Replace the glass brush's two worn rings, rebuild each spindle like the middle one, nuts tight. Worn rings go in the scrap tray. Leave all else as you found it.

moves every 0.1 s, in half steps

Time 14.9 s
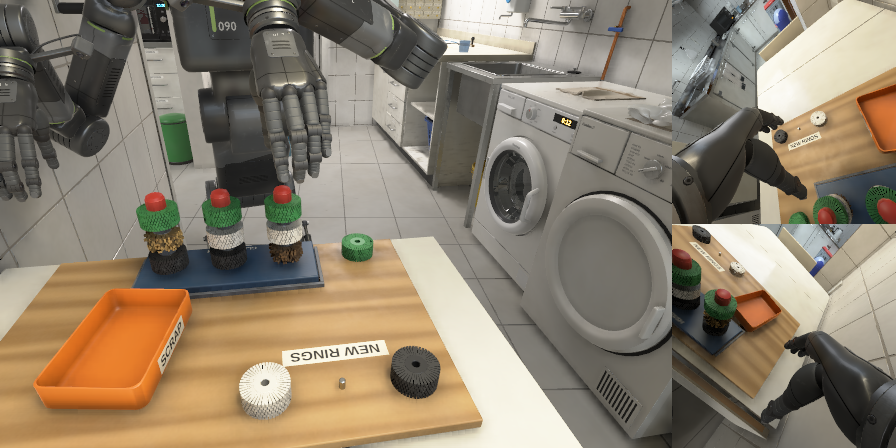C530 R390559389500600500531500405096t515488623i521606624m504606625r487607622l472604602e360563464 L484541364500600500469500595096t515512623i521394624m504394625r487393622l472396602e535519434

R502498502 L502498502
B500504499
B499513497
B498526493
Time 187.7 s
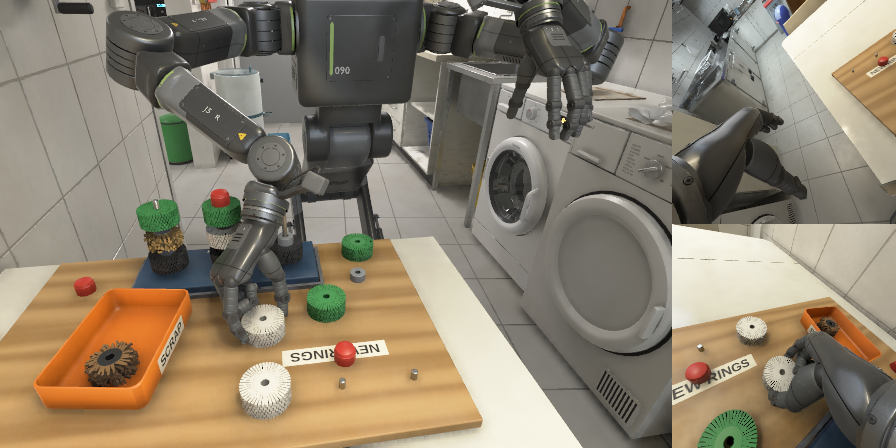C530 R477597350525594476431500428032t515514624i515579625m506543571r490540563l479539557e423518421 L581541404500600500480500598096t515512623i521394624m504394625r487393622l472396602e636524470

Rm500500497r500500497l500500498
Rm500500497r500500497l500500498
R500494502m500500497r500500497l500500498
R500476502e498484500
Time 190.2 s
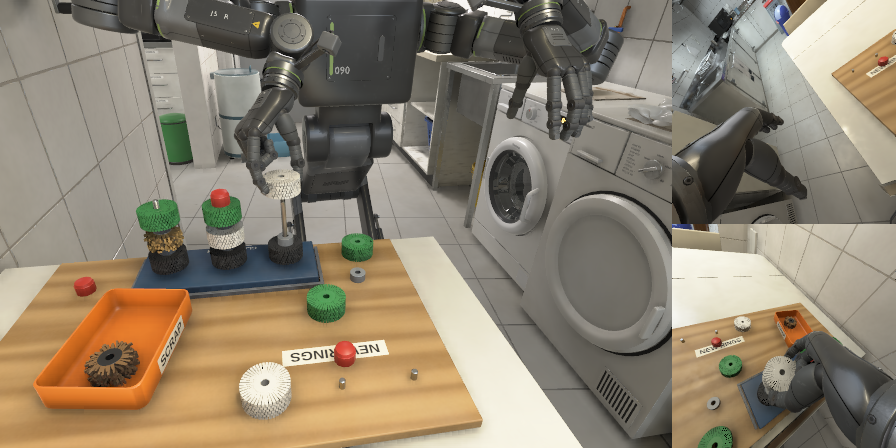C530 R481561389525594477431500428033t515514624i515579625m506545563r490542556l478541551e411500430 L581541404500600500480500598096t515512623i521394624m504394625r487393622l472396602e636524470

R500506502
hold
R499498502
hold
R499500502
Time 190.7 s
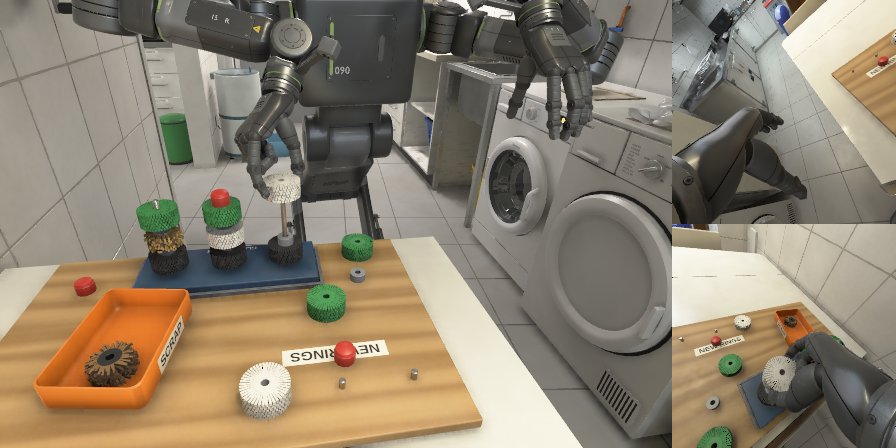C530 R481562389525594476431500428033t515514624i515579625m506545563r490542556l478541551e411500429 L581541404500600500480500598096t515512623i521394624m504394625r487393622l472396602e636524470

R500514502
R500532502
R500548502
R500554500e510520489
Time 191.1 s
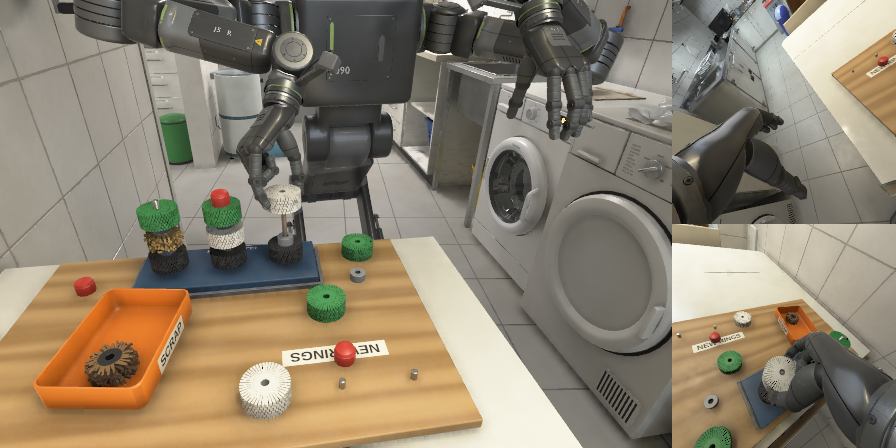C530 R481568389525594477431500428033t515514624i515579625m506545563r490542556l478541551e412504428 L581541404500600500480500598096t515512623i521394624m504394625r487393622l472396602e636524470

R500554502
R499550502
R499538502t500515498r500501499
R499524502
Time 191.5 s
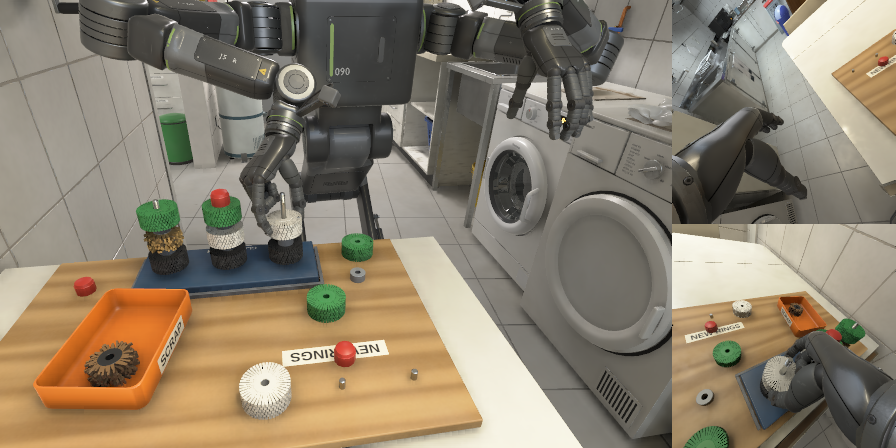C530 R481579389525594476431500428033t515514624i515579625m506545563r490542556l478541551e413508426 L581541404500600500480500598096t515512623i521394624m504394625r487393622l472396602e636525470

R500510502
hold
hold
R499498502t500511499i501489499
R499496502t500504500i500496500
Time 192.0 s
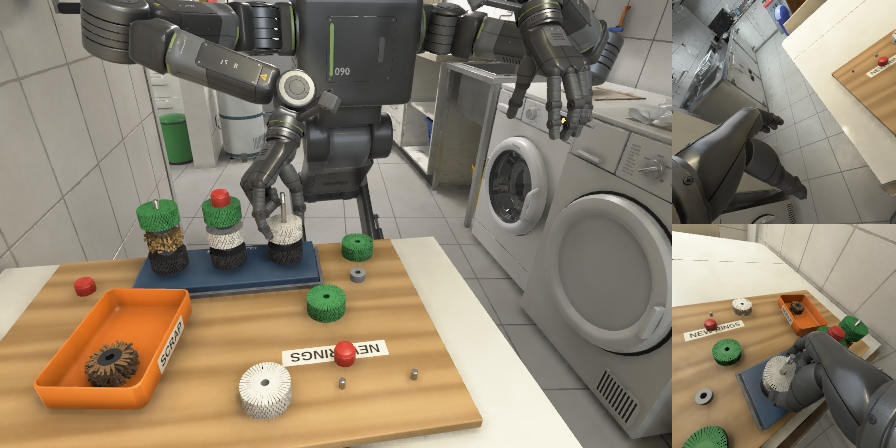C530 R481580389525594476431500428033t514514624i515579625m506545563r490543556l478541551e413509426 L581541404500600500480500598096t515512623i521394624m504394625r487393622l472396602e636525470

R500494502t500499500i500501500
R500488500t500499500i500501500
R500468502t500498500i500502500
R499446502t500498500i500502500e492472508
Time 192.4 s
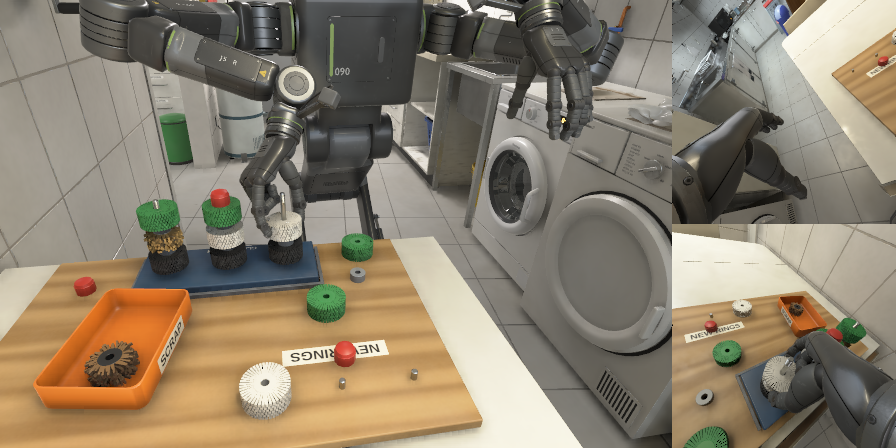C530 R481578389525594476431500428036t514512624i515581625m506545563r490543556l478541551e413508427 L581541404500600500480500598096t515512623i521394624m504394625r487393622l472396602e636525470

R499422502t500495500i500505500m500499502r500499501l500499501e489460513
R504408501t500492500i500508500m500499505r500499502e493456512
R531428492t501494500m500498507r500500505l501498505e525460492
R562470484m500499507r500499504l501499504
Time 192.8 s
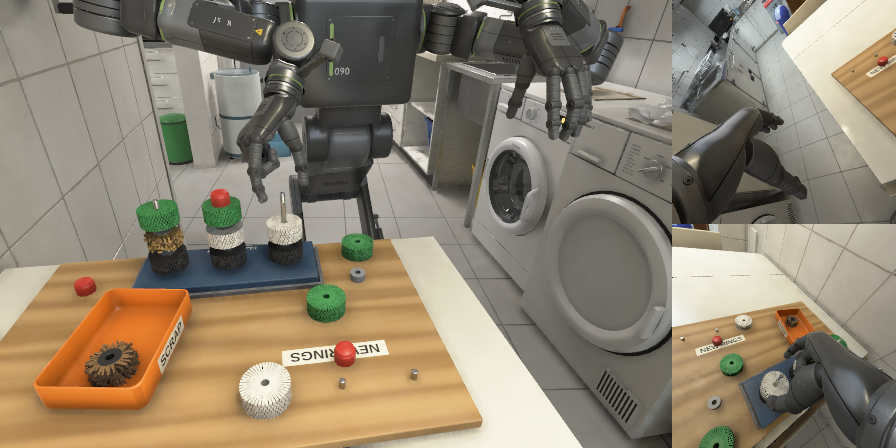C530 R483562388525594476431500428046t514505624i515589625m506544568r490542558l478540553e413500428 L581541405500600500480500598096t515512623i521394624m504394625r487393622l472396602e636524470

R584508475m500500506r500499507
R593538475l500500502
R591552475r500499504e598526455
R579566478m500500501r500500502l500500502e588534463
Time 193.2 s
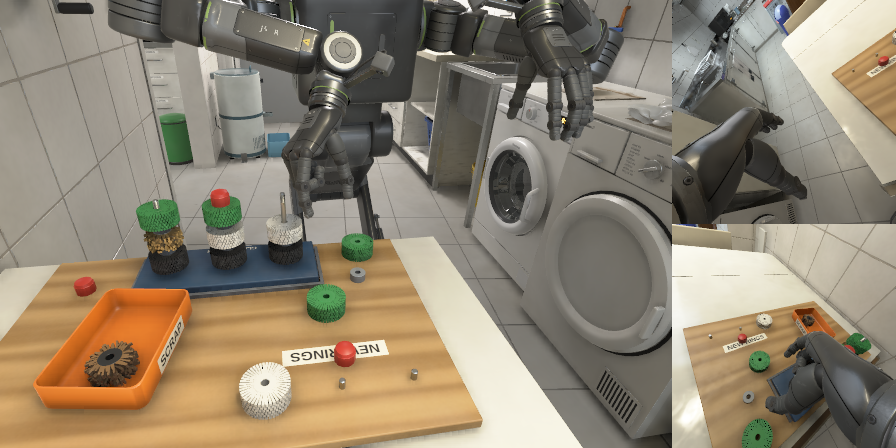C530 R502568382524594477431500428047t515504624i515590625m506544574r490540565l478539556e432502418 L581541404500600500480500598096t515512623i521394624m504394625r487393622l472396602e636524471

R558580485e570546474
R539584490l500500502e556552484
R520572497e533544492
R504554501e516534496
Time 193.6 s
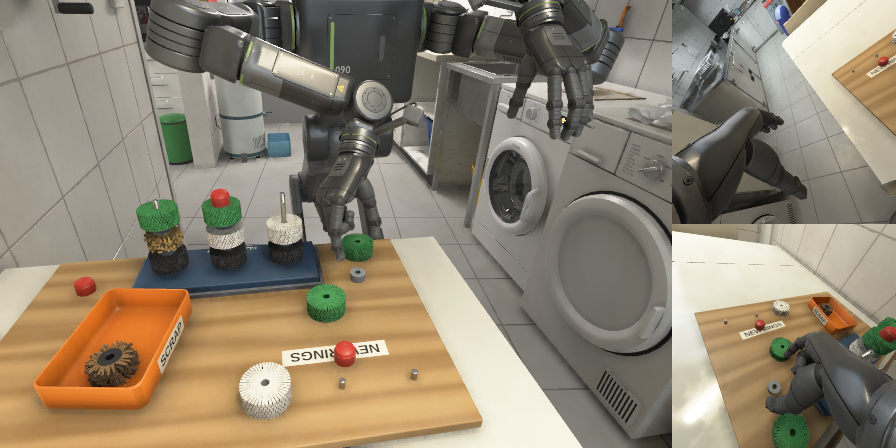C530 R511583380524594477431500428047t515504624i515590625m506543574r490541566l478539558e444512414 L581541404500600500480500598096t515512623i521394624m504394625r487393622l472396602e636524470

R498526500l501500501
hold
hold
R499498502
hold
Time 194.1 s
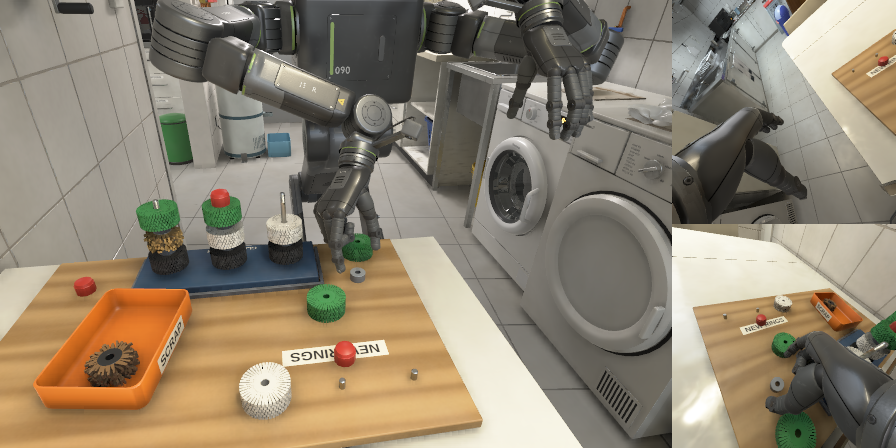C530 R511588380525594476431500428047t515504624i515590625m506543574r490541566l479539559e445514414 L581541404500600500480500598096t515512623i521394624m504394625r487393622l472396602e636524470

hold
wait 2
R498520507t500503500i500497500
R499542513t500509500i500492500
R499546511t500513500i500488500
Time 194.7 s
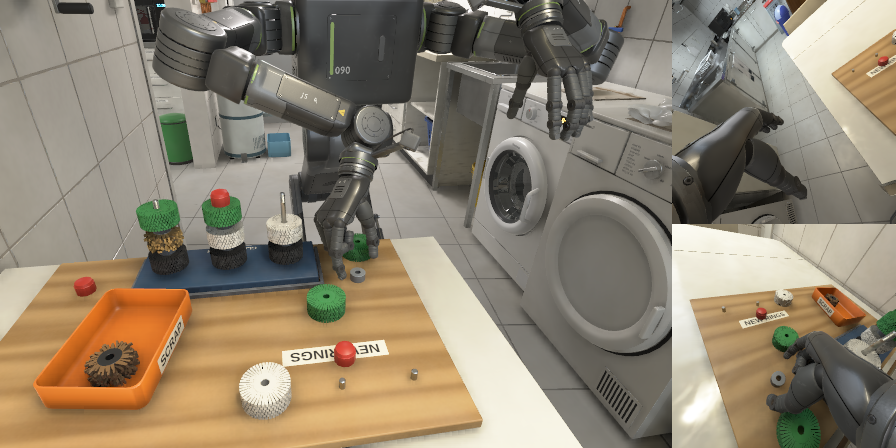C530 R511594381525594477431500428039t515510624i515584625m506543574r490541566l479539559e446517413 L581541404500600500480500598096t515512623i521394624m504394625r487393622l472396602e636524470

R499534504t500512500i500488500
R498518500t500501500i500499500
R499506502t500505500i501495500m500500499r500500499l500500499
Rt500501500i500496500m499500500r500499500l500499500e506494499
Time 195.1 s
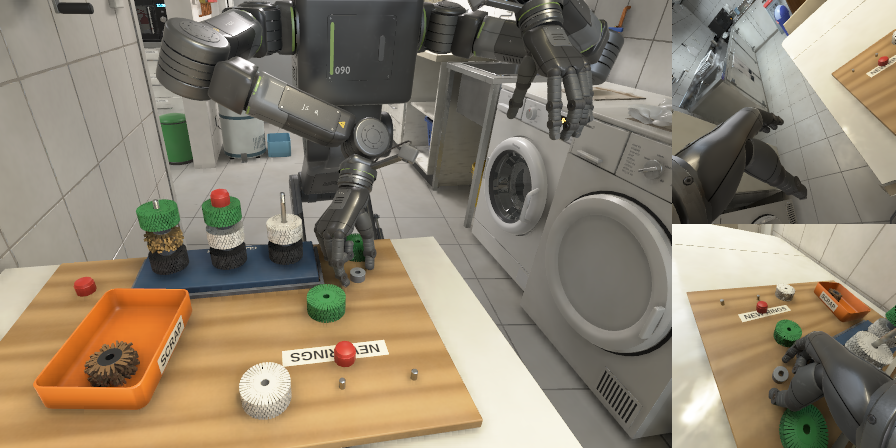C530 R511598381525594476431500428030t515516624i515578625m506543574r490541566l479539559e446520414 L581541404500600500480500598096t515512623i521394624m504394625r487393622l472396602e636524470

Rt500503500
Rt500502500i500497500m500500501l500500501
Rt500501500
Rt500506500i500492500
Rt500511500i500488500
